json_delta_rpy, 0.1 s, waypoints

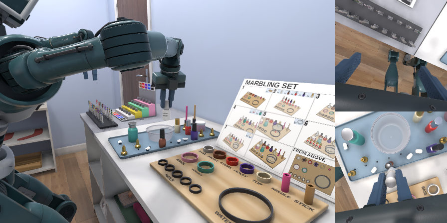R 463 -300 182, 10 27 -96, 94 -35 0, 18. L 393 223 263, 0 0 -100, 0 -100 0, 110. Base. Camera -37 -863 335, 65 72 -23, 74 -67 -1

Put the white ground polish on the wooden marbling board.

{"right": {"position": {"x": 31.1, "y": -55.1, "z": -10.0}, "rotation": {"roll": 0.1, "pitch": -0.5, "yaw": -14.1}, "grip": 0.00}, "left": {"position": {"x": 0.0, "y": -0.1, "z": -0.1}}, "base": {"forward": 0.1, "left": 0.3, "turn_left": 0.0}}
